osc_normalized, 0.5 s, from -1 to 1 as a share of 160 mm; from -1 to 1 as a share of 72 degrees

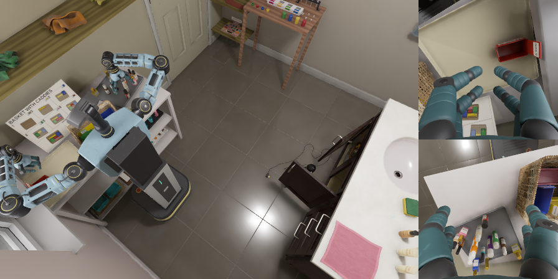R 371 -325 1033, -6 1 -100, 20 98 0, 112, tips 19 -66 131, 19 66 131, -19 66 131, -19 -66 131. L 427 376 967, 0 -3 -100, 41 91 -3, 17, tips 18 16 131, 19 -17 131, -19 -16 131, -19 16 131. Base. Camera -699 122 2210, 28 -34 -90, -81 -59 -3

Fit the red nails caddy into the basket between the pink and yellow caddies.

[0.001, 0.002, 0.000, 0.000, 0.000, 0.000, -1.00, 0.000, 0.000, 0.000, 0.000, 0.000, 0.000, 0.000, 0.000, 0.000, 0.000, 0.000, 0.000, 0.064, 0.600, -0.094, 0.005, -0.001, 0.173, 0.70, 0.000, 0.000, 0.000, 0.000, 0.000, 0.000, 0.000, 0.000, 0.000, 0.000, 0.000, 0.000, 0.000, 0.000, 0.000]
